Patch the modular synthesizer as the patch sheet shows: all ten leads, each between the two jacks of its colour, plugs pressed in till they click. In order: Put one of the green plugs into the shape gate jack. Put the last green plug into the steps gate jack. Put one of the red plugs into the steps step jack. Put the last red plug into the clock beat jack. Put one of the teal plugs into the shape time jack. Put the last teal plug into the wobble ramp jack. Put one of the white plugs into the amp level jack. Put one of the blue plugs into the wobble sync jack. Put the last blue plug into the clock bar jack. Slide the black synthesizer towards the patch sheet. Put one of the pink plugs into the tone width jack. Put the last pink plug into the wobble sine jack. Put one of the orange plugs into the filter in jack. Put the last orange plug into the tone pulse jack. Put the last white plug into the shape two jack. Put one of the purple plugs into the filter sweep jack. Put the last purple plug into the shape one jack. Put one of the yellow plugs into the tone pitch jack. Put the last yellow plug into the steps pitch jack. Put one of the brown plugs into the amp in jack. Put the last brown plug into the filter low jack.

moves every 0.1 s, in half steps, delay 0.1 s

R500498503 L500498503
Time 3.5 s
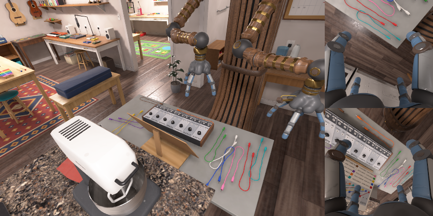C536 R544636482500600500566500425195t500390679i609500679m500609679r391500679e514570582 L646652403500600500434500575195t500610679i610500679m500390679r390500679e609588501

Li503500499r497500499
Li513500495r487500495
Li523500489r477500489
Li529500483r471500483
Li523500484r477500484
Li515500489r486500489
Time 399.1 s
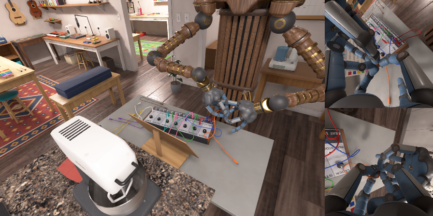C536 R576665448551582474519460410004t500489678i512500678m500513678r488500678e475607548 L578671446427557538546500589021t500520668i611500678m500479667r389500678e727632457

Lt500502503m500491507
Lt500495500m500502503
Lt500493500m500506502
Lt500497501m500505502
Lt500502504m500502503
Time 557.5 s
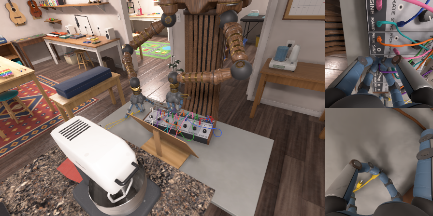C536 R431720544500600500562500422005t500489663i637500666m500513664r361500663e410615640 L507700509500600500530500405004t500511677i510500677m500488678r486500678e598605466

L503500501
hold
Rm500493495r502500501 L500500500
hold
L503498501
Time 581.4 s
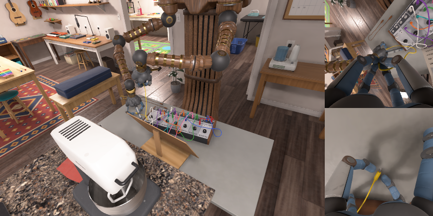C536 R423720536500600501589500546029t500475662i644500659m500523662r358500661e402589618 L454634505487582556582540459005t500513679i513500678m500488679r488500679e567589467

R503498501r495500496 Lt498477485
Rr498500498 Lt498477485
Rt500503500m500496500 Lt498477485
Rt500505500m500495500 Lt498477485
Rm500495500 Lt498477485r535501474
Rt500504501m500495500 Lt498477485
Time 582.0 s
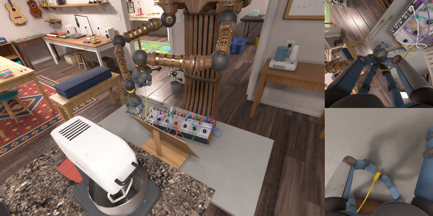C536 R423720536500600500589500546023t500478662i646500657m500521663r357500660e402589618 L454634505487582556582540459005t500513679i513500678m500488679r488500679e567589467

Rt500504501m500495500 Lt498477485
Rt500505500m500495500 Lt498477485
Rt500505500m500495500 Lt498477485
Rt500506500m500495500 Lt498477485
Rt500505500m500494500 Lt498477485
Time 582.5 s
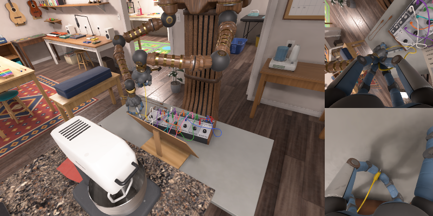C536 R423720536500600500589500546009t500485663i646500657m500514663r357500660e402589618 L454634505487582556582540459005t500513679i513500678m500488679r488501679e567589467

Rt500501499m500499499 Lt498477485
Rt500501497i499500501m500496496r498500498 Lt498477485
Rt500504496i495500504m500493494r502500501 Lt498477485
Rt500503498i493500506m500495496r504500504 Lt498477485
Ri492500506r505500504 Lt498477485
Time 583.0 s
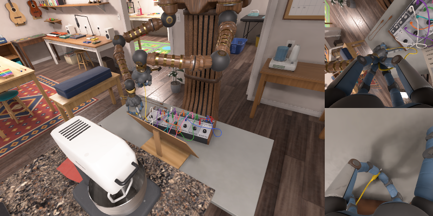C536 R423720536500600500589500546005t500487662i643500659m500512662r360500663e402589618 L454634505487582556582540459005t500513679i513500678m500488679r488501679e567589467

Rt500504498i492500506m500494496r504500503 Lt498477485
Rt500504497i492500506m500493495r505500504 Lt498477485i473501482
Rt500505497i492500505r507500505 Lt498477485
Ri492500505m500492495r507500505 Lt498477485
Ri492500505r504500503 Lt498477485
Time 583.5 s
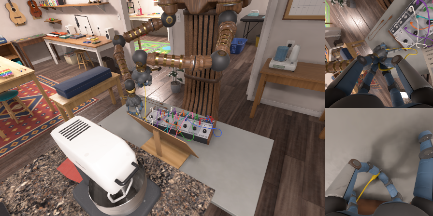C536 R423720536500600500589500546005t500487663i632500668m500512662r366500668e402589618 L454634505487582556582540459005t500513679i513500678m500488679r488501679e567589467

Ri492500505r505500503 Lt498477485
Lt498477485
R503496501t500508494i493500504m500488491r501500501 L508498498498502501500t498477485
R503484501i496500503m500487490r501500501 L521498492497504504500t498477485
R502464499497500499500t500509493i499500501m500486490e494478501 L540498482492510506500t498477485
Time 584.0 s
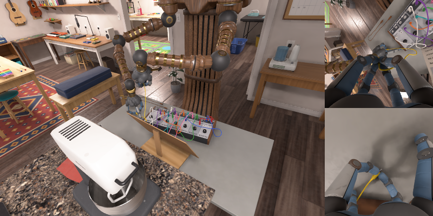C536 R423718536500600501589500546005t500487663i625500672m500512663r368500669e401588619 L456634504488583555581541457005t500513679i513500678m500488679r488501679e569589466

R504438498493498495500i503500498m500486489r497500498e487466524 L565498470484518508500t498477485
R507418496486498489500t500510492m500485488r495500496e485462546 L585496460479524511500t498477485
R511408490479496486500t500511492i503500498m500484488e486466561 L598496454479530511500t498475484i471501480m498535474r537500472
R516406483475494481500m500483487r497500498e489474568 L602502454478532509500t498475484
R520410477474494479500e494484563 L602512458475532508500t498472481i467501476m498539469r541500467
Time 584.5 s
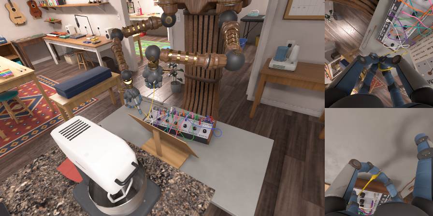C536 R426697533511598486587498549005t500488663i628500670m500512663r367500668e397577633 L479634493490591541563538433005t500513679i513500678m500488679r488500679e589587461

R522412471472494480500t500512490i499500501m500482485r497500498e497492557 L600528464477534507500t497470478i464501472m498542465r544500463
R528416466472494480500i498500501m500481484 L597546474478534504500t497469476i462501469m498544462r546500460
R534420461472494480500 L588562488478534504500t497469477i462501470e568514502
R538426454472496480500t500513489i498500501m500480483r501500500 L576576500477534503500t497469477r545501461e558516505
R539432449471496481500t500514488i498500501m500479482r501500501 L567588509476534501500t497470477r544501462e546522508
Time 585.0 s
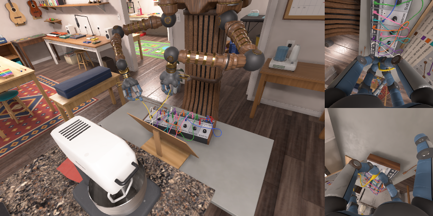C536 R434674522528588463584496555005t500488663i627500671m500512663r365500667e397578646 L503649486494597522536523409004t500512679i512500678m500488679r488500679e611590460

R542436446471494481500 L557594516478534500500t497470477e534526510
R545436446471494481500t500515487i497500502m500478480r504500503 L548598516478534500500t497469477e525524510
R543434447471496481500m500477480r503500502 L540602513477536498500t497470477r545501461e511522508
R539434452471496481500 L530600512481530498500t497470478e500526509
R535436458472496485500t500516486i498500501m500476478 L515596508487520497500t497470478e492532511
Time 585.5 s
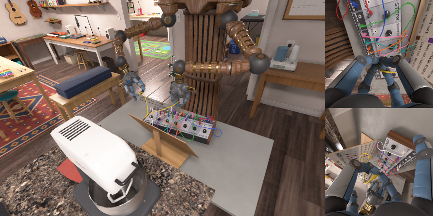C536 R446655507544569443580498560005t500488663i624500673m500512663r369500669e400590649 L516677489499600503504503400004t500512678i512500678m500488679r488500679e617598463

R529444468476498487500i498500501r502500501 L506580504493512499500t497470478r544501462e489528510
R519462479484500490500t500517485i496500502m500475477r504500502 L504554503t497470478
R513478489490500494500t500517484i496500502m500474476r505500503 L504528503t497470477
Rt500516486i495500502m500476479r506500504 L503510501t497471479i464502472m498542465r543501464
Rt500512489i493500503m500481484r509500505 Lt500476484i468500476m500535474r535500474
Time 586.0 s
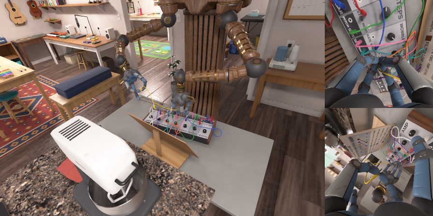C536 R450646501550558435579500561004t500488663i619500675m500512663r373500672e402597650 L516691489500600500499500400004t500512678i512500678m500488679r488500679e617603465

Rt500509492i494500503m500485488r507500504 Lt500478485i470500478m500533476r533500476
Ri497500502r503500501
Rr502500501
hold
hold
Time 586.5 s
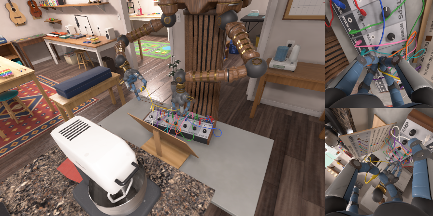C536 R450646501550558435579500561005t500488663i614500678m500512663r380500676e403597650 L516690490500600500499500400005t500513679i513499678m500488679r488500679e617603465

Ri501500499r501500500
hold
hold
Rr502500501
hold
L503506501497500499500
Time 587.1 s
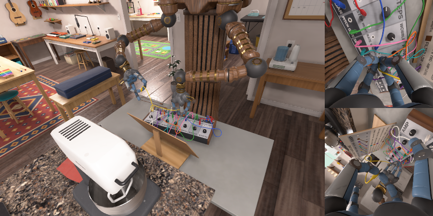C536 R450646501550558435579500561005t500488663i615500677m500512663r383500677e403597650 L516690490500600500499500400005t500513679i513499678m500488679r488500679e617603465

L503518501
L500522500497500499500
L500520500
L503514501
L502510504
